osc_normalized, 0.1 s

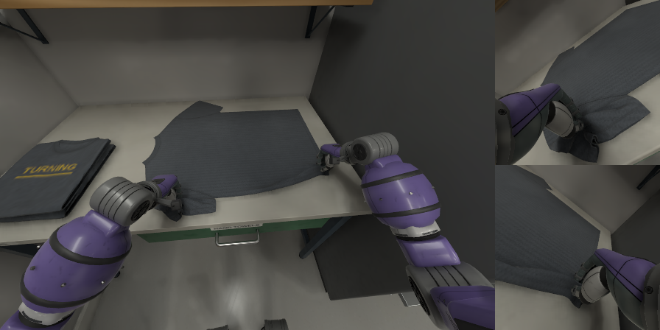R 534 -319 821, 0 0 -100, 100 0 0, 0, tips 17 43 122, 21 58 125, 4 59 125, -12 55 122. L 449 185 827, 2 0 -100, -100 0 -2, 0, tips 16 -44 122, 20 -60 125, 3 -56 124, -12 -54 122. Base. Head -6 49. Camera 172 -8 1285, 66 -6 -75, -10 -100 0

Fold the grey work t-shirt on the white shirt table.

[0.008, -0.001, 0.017, 0.000, 0.000, 0.000, 1.00, 0.000, 0.000, 0.000, 0.000, 0.000, 0.000, 0.000, 0.000, 0.000, 0.000, 0.000, 0.000, 0.024, 0.001, 0.037, -0.001, -0.012, 0.002, 1.00, 0.000, 0.000, 0.000, 0.000, 0.000, 0.000, 0.000, 0.000, 0.000, 0.000, 0.000, 0.000, 0.000, 0.000, 0.000, 0.000, 0.000]
